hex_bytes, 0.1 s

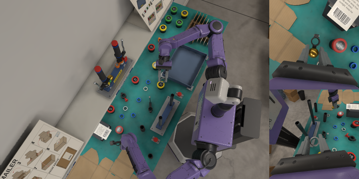R 47 1291 528, -8 65 -76, -99 0 11, 32. L -235 1489 157, -34 94 2, 6 1 100, 34. Base. Camera 1556, -9 94 34, 99 10 0

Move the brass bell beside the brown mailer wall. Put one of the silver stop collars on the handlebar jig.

8D377E8818997FE782C3B7CA7FE7EB84D802721BCF800800800
